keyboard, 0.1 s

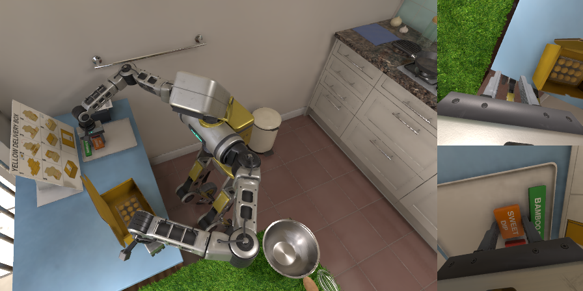R -597 1037 791, 0 100 0, -88 0 -48, 49. L -196 904 245, 0 100 0, -62 0 79, 38. Base. Camera 1057, 2 80 60, 100 -3 0

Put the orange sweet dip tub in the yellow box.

R> d1 r23 s1 x3
